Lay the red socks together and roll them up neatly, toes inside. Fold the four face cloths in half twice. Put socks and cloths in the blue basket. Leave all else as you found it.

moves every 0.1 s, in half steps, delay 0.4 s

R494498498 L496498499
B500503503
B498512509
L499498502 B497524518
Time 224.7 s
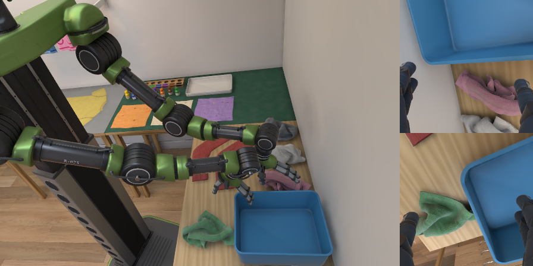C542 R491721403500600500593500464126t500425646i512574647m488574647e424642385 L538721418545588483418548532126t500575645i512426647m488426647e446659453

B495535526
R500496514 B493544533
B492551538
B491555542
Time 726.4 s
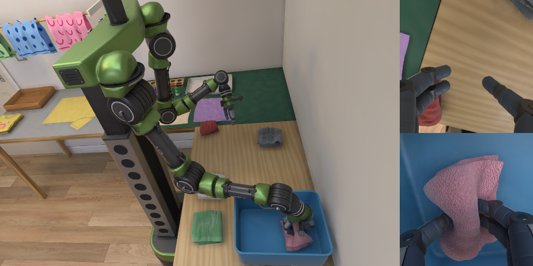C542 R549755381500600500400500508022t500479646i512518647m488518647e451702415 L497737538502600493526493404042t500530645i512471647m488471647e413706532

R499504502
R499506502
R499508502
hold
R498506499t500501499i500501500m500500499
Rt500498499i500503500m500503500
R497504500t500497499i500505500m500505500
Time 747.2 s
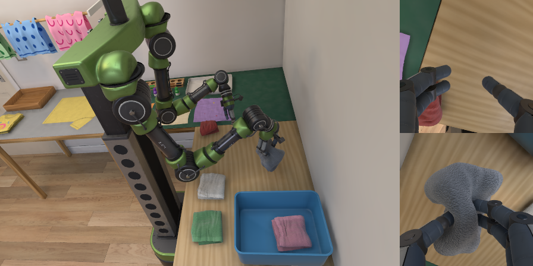C542 R534716455500600500419500442018t500482646i512517647m488517647e446704432 L497737538502600493526493404042t500530645i512471647m488471647e413706532

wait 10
R497516498500492500500
R493532495500484500500
R493542495500480500500
R494538498500480500500
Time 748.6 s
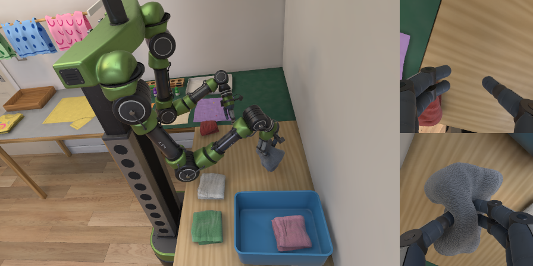C542 R534716455500600500419500442018t500482646i512517647m488517647e446704432 L497737538502600493526493404042t500530645i512471647m488471647e413706532

R500528503500486500500
R508520510
R519512518
R526510525
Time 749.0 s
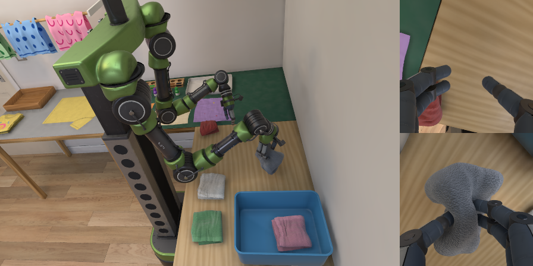C542 R534722454500600500424500435018t500482646i512517647m488517647e444704431 L497737538502600493526493404042t500530645i512471647m488471647e413706532

R530510531
R532510532
R530514531
R528516527
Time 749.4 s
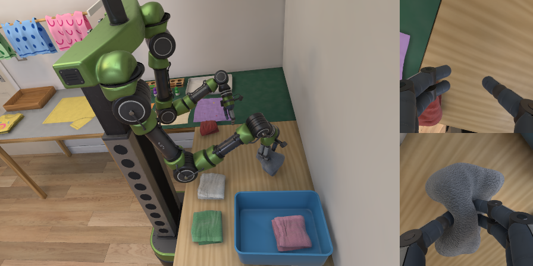C542 R536725456500600500427500431018t500482646i512517647m488517647e445704431 L497737538502600493526493404042t500530645i512471647m488471647e413706532

R528520527
R525522527
R526524525
R524526524
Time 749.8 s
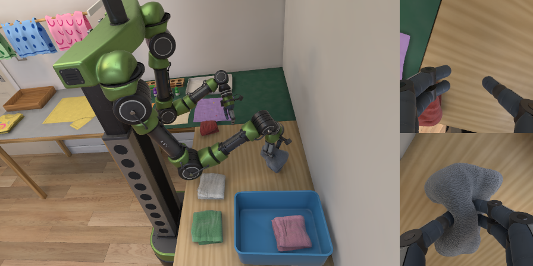C542 R542728462500600500427500431018t500482646i512517647m488517647e449703433 L497737538502600493526493404042t500530645i512471647m488471647e413706532

R523528523
R521530522
R520532521
R519532518
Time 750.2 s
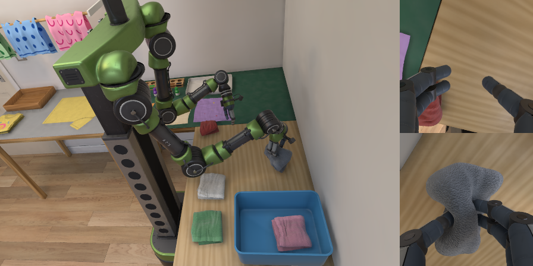C542 R547732467500600500427500432018t500482646i512517647m488517647e453702435 L497737538502600493526493404042t500530645i512471647m488471647e413706532

R519532518
R517532517
R516532516
R514532515
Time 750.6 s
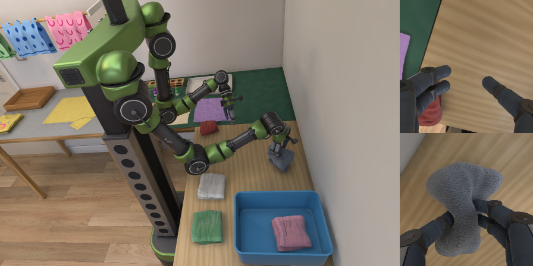C542 R551738471499600500427500432018t500482646i512517647m488517647e456700437 L497737538502600493526493404042t500530645i512471647m488471647e413706532

R514532515
R512532514
R511532512
R510530510
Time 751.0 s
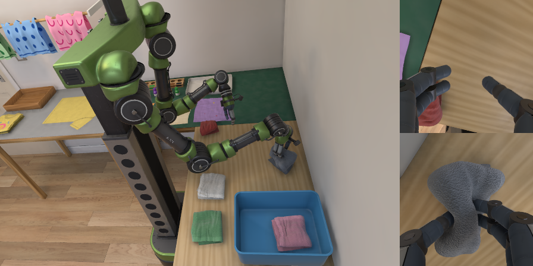C542 R554744474500600500427500431018t500482646i512517647m488517647e458699438 L497737538502600493526493404042t500530645i512471647m488471647e413706532

R509526508
R507524507
R505522506
R505520506
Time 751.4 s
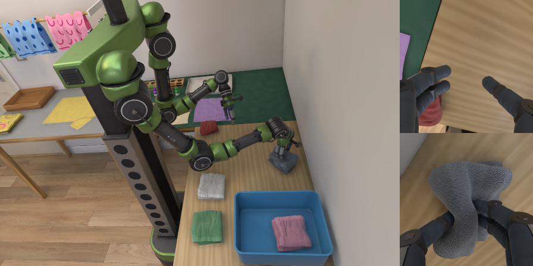C542 R556750476500600500427500432018t500482646i512517646m488517647e461698439 L497737538502600493526493404042t500530645i512471647m488471647e413706532

R504518505498498499500
R504514505
hold
R499504502t500501500
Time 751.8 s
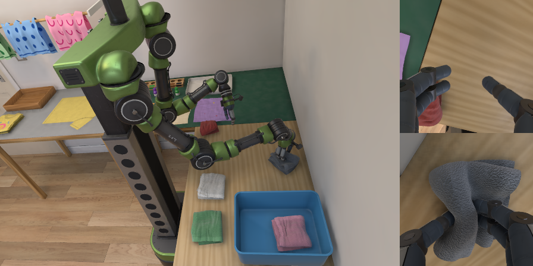C542 R558754477500600500427500432018t500482646i512517646m488517647e462697440 L497737538502600493526493404042t500530645i512471647m488471647e413706532

hold
hold
hold
Rt500499500i500501500m500501500
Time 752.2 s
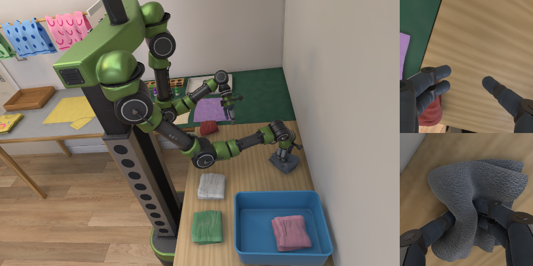C542 R559756478500600499428499431017t500482646i512517646m488517647e464696441 L497737538502600493526493404042t500530645i512471647m488471647e413706532

R498502499t500496500i500504500m500504500
Rt500494500i500506500m500506500
hold
Rt500496500i500505501m500505500
Rm500505500
Rt500499500i500503501
Rt500498500i500505500m500506500
